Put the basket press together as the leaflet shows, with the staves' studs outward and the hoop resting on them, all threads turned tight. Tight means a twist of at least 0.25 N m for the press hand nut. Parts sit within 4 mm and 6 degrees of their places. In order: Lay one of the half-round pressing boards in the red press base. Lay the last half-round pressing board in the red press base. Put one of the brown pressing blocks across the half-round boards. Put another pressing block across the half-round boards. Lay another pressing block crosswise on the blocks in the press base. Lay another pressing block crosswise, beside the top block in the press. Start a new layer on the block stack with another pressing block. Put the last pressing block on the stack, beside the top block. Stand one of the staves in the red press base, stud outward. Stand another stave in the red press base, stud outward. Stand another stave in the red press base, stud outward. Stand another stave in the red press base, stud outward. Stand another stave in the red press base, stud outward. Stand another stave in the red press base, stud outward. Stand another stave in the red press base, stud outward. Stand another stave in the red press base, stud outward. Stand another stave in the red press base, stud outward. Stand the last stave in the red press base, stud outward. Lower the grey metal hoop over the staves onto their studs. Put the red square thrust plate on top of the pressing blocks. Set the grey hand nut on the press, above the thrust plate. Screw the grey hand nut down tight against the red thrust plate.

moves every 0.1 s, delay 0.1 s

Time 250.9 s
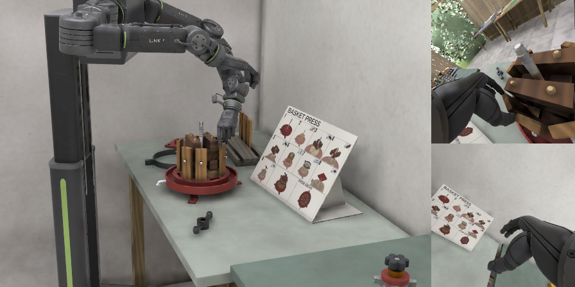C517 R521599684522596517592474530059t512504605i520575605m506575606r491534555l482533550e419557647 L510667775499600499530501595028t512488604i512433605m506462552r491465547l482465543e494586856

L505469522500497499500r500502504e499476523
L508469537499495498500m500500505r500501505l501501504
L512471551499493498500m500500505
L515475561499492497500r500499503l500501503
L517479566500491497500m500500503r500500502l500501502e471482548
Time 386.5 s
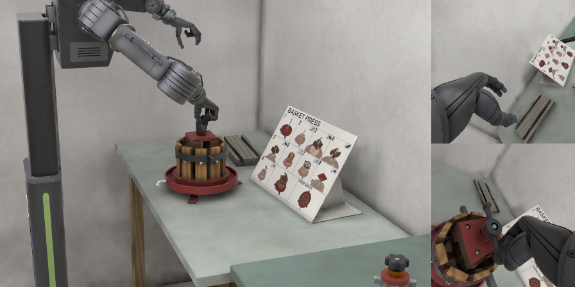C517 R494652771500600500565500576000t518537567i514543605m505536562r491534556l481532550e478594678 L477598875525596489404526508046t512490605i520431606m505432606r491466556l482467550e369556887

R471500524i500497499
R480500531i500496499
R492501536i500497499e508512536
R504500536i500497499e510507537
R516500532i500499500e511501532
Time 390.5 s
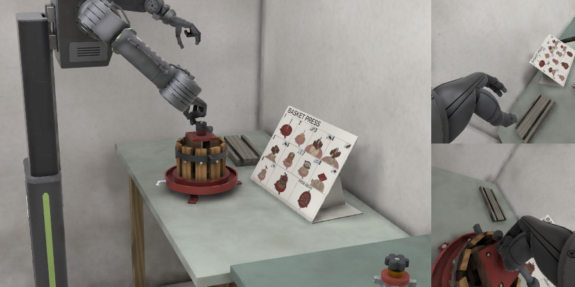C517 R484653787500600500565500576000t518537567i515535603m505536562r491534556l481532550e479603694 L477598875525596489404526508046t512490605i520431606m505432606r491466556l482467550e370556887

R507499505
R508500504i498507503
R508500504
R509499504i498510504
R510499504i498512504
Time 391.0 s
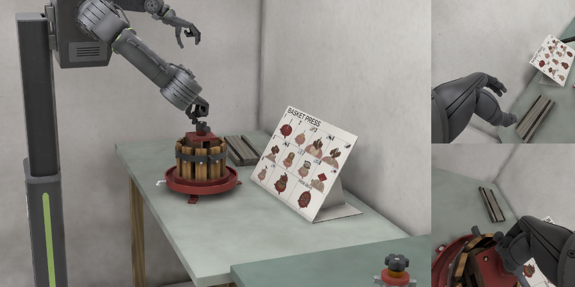C517 R486653789499600500565500576000t518536568i516532601m505536562r491534556l481532550e480603696 L476598875525596489404526507046t512490605i520431606m505432606r491466556l482467550e370556887

R511499503
R511499502i497516506
R511499501i496519508
R500500499500500500500i496521509
R499500499i495523509
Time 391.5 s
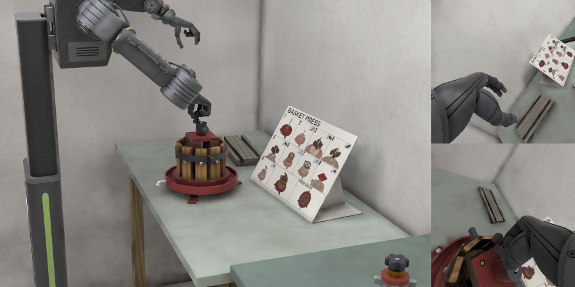C517 R488653790499600500565500576000t518537567i517528598m505536562r491534556l481532550e480602697 L476598875525596489404526507046t512490605i520431606m505432606r491466556l482467550e370556887

Ri495525508
Ri496524507
Ri496525507
Ri495527506
R503500501500500499500i495528506
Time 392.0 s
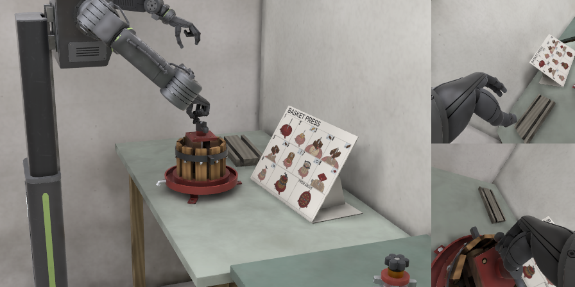C517 R486653790499600500565500576000t518537568i516533602m505536562r491534556l481532550e480602697 L476598874525596489404526508046t512490605i520431606m505432606r491466556l482467550e370556887

R501499499i495527506
R500497498
R500495498i496526505
R501494499i496525504
R503492500
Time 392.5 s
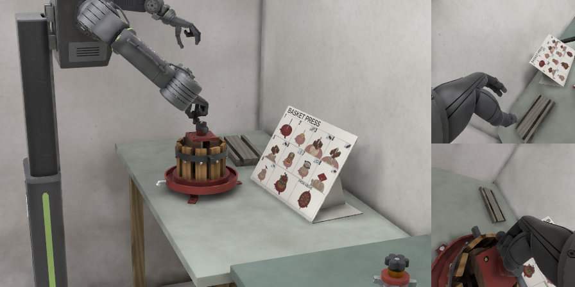C517 R485653789500600500565500576000t518537567i515539604m505536562r491534556l481532550e480603696 L476598875525596489404526508046t512490605i520431606m505432606r491466556l482467550e370556887

R504485500i496523503
R504470497
R504456490
R503448477i497516500e511474479
R501448462i501493499e507469465
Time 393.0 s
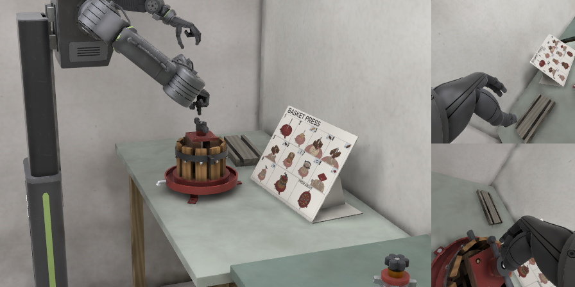C517 R487642788500600500565500576000t518537567i512558608m505536562r491534556l481532550e482600695 L477599875525596489404526507046t512490605i520431606m505432606r491466556l482467550e370556887

R500454449500500499500i502487498e500467452
R500462441i502487498e492466443
R502470436i501491498e483464437
R503478436e475462436
R504487440
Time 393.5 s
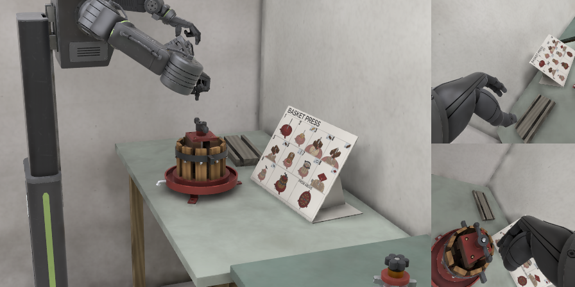C517 R488625767501600501565499576000t518537567i514542605m505536562r491534556l481532550e481587676 L477598875525596489404526508046t512490605i520431606m505432606r491466556l482467550e369556887

R502494450
R501500466
R500503480
R500504491
R500504496
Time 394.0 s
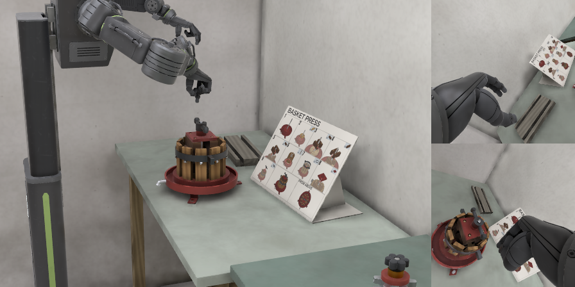C517 R489624751501600501565499576000t518537567i514541605m505536562r491534556l481532550e471576658 L477598875525596489404526508046t512490605i520431606m505432606r491466556l482467550e370556887

R499503499
R499502499
hold
hold
hold
hold
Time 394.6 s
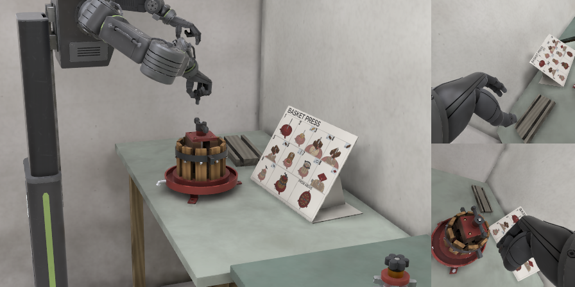C517 R489625751501600500565499576000t518537567i514541605m505536562r491534556l481532550e470576657 L477598875525596489404526507046t512490605i520431606m505432606r491466556l482467550e370556887

hold
hold
R498499500
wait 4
Rt500500503i500504501m500500501
Rt499496519i499518504m500502513r500499506l500500502
Rt497479534i500534503m499514531r499504527l501497515
Rt496459531i502539499m498540539r498530544l498513536
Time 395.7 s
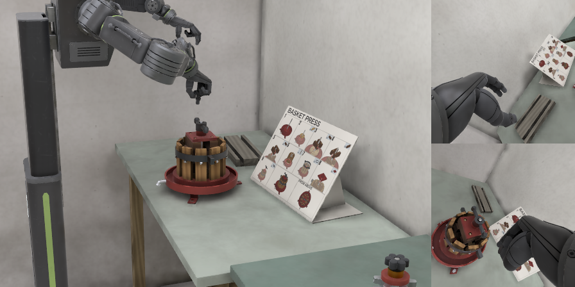C517 R489625751501600500565499576000t517537574i514547606m505536566r491533557l481532550e470576657 L477598875525596489404526507046t512490605i520431606m505432606r491466556l482467550e370556887

Rt496458516i504527497m499549527r498555537l495543536
Ri503517496m500533510r499550517l494552519
Rt499488498m500518500r500524501l498539500
Ri501504499r500510498l500519494
hold
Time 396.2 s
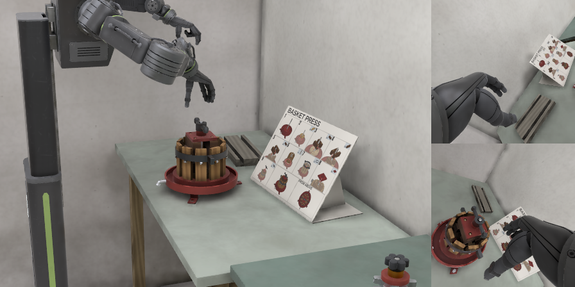C517 R489625751501600500565499576081t512491604i517588604m503585606r490586603l476580589e470576657 L477598875525596489404526507046t512490605i520431606m505432606r491466556l482467550e370556887

Rl500504498
hold
hold
hold
hold
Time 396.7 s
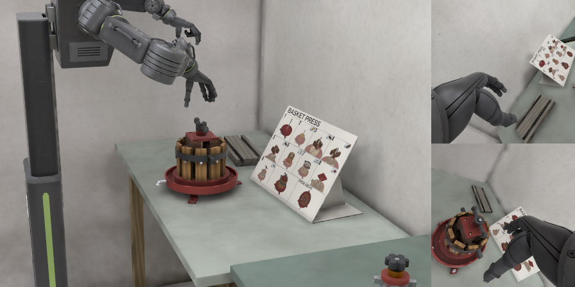C517 R489625751501600500565499576081t512490603i518589604m503589605r489590602l477588585e470576657 L477598875525596489404526507046t512490605i520431606m505432606r491466556l482467550e370556887

hold
hold
hold
hold
hold
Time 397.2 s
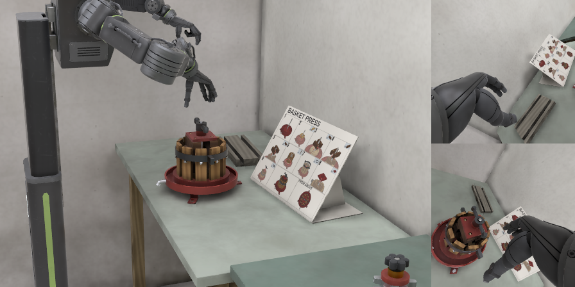C517 R489625751501600500565499576081t512490603i518589604m503589605r489590602l477588585e470576657 L477598875525596489404526507046t512490605i520431606m505432606r491466556l482467550e370556887

done
